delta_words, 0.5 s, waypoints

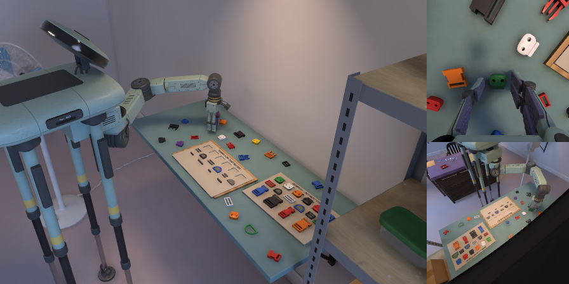R 9 1008 1674, 0 100 0, -45 0 -89, 52. Base. Camera 1042, 0 55 83, 100 0 0

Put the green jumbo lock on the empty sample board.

R left 1 down 10 close 46 B500500500
